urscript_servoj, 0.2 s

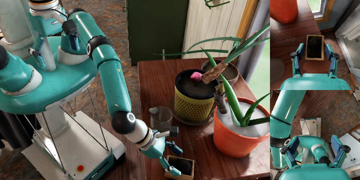R joints -28 15 87 -18 88 30, 417 -117 374, 0 0 -100, 0 -100 0, 96. L joints -24 88 35 -73 54 89, 756 6 55, 64 35 -68, 48 -88 -1, 66. Torso joints 499. Camera 910 -362 711, -50 55 -67, 75 66 -2
servoj([-0.4924, 0.2537, 1.5241, -0.3065, 1.5368, 0.5292]) # right
rq_move(0) # right
servoj([-0.4113, 1.5286, 0.6094, -1.2668, 0.9471, 1.5466]) # left
rq_move(81) # left
set_torso([0.499])

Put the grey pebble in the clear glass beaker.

servoj([-0.4932, 0.2528, 1.5251, -0.3066, 1.5367, 0.5299]) # right
servoj([-0.4242, 1.4727, 0.6517, -1.2527, 0.9618, 1.5346]) # left
rq_move(97) # left
